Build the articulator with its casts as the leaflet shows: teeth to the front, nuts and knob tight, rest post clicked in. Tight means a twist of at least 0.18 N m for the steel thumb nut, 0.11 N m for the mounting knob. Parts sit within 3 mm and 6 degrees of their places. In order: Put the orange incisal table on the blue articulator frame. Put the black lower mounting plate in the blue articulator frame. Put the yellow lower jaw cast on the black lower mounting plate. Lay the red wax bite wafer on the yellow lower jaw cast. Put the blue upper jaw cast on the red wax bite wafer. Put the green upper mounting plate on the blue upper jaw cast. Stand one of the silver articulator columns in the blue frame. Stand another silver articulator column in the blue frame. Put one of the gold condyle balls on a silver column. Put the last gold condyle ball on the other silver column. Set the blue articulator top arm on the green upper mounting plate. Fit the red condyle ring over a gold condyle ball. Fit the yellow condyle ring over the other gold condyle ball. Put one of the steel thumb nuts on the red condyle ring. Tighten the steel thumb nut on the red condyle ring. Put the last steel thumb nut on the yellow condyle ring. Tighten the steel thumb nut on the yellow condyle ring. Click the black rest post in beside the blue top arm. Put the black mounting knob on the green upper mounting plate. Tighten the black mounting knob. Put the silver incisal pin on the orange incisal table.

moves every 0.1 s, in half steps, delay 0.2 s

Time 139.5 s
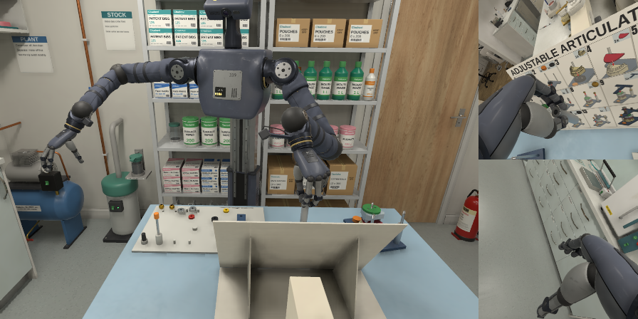C522 R327607504500600500430500428096t515488623i521606624m504606625r487607622l472604602e356530597 L544594416500600499460501592009t515465624i524443625m506439625r490457556l478458551e580583494

L606496536501468497500e548488544
L606496539502468499500
L605500542502468499500
L601504544502468499500t500488496m500508497
L596508547502470499500
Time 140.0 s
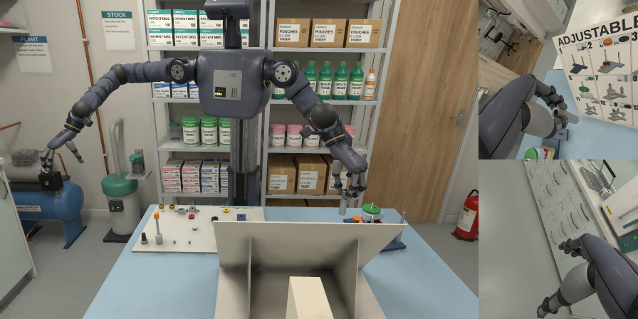C522 R327607504500600500430500428096t515488623i521606624m504606625r487607622l472604602e356530597 L570592423500600499436501577009t515465624i524443625m506439625r490457556l478458551e592581505

L591514545499472498500
L573520540499476498500
L554526531502482499500
L532528518502490499500
L513524506
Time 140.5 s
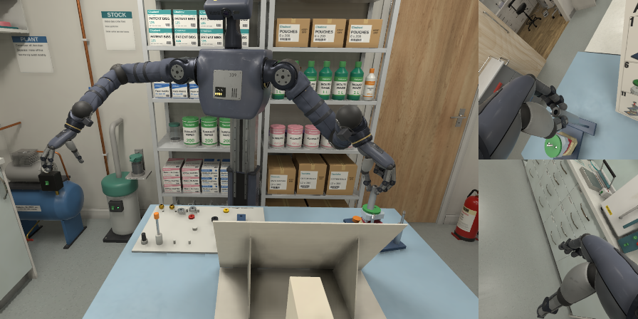C522 R327607504500600500430500428096t515488623i521606624m504606625r487607622l472604602e356530597 L597595435500600499417501555009t515465624i524444625m506439625r490457556l478458551e597582519

L503516501
L500508500
L498504501
hold
hold
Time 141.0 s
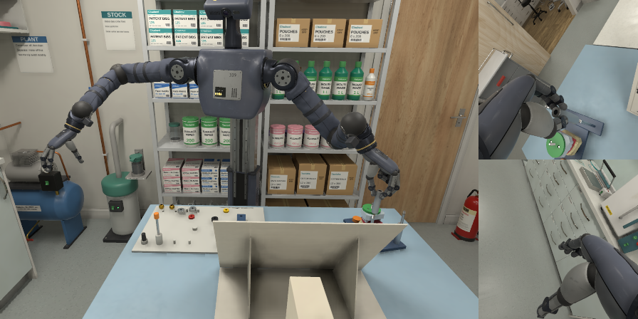C522 R327607504500600500430500428096t515488623i521606624m504606625r487607622l472604602e356530597 L601600438501600500414500551009t515465624i524444625m506439625r490457556l478458551e596583523

hold
L499500498499500498500
L497502499498500497500
L496504500498500497500
L498504501
L500504500
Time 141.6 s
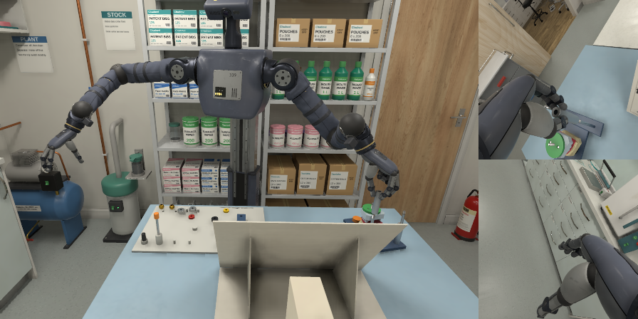C522 R327607504500600500430500428096t515488623i521606624m504606625r487607622l472604602e356530597 L601600437502600499414502551009t515465624i524444625m506439625r490457556l478458551e596584524

hold
L500504500e504496502
hold
L500504500
L500504500
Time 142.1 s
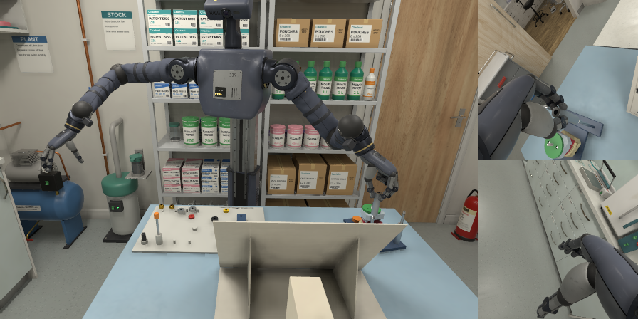C522 R327607504500600500430500428096t515488623i521606624m504606625r487607622l472604602e356530597 L601601437503600499414503551009t515465624i524444625m506439625r490457556l478458551e596584524

L500506500
L500508500t499488496i499505499m500509496
L500508500
L500508500
hold
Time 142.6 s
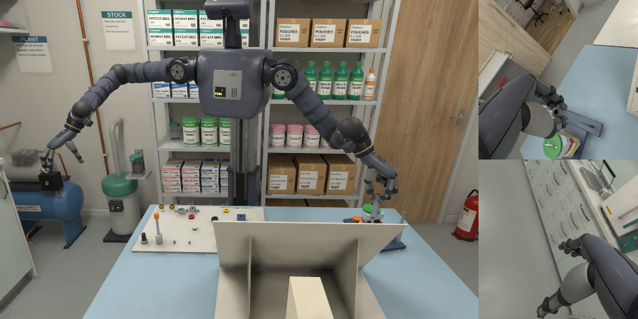C522 R327607504500600500430500428096t515488623i521606624m504606625r487607622l472604602e356530597 L601603437503600499414503551009t515465624i524443625m506439625r490457556l478458551e596584525

L501502502
hold
hold
hold
L500510500
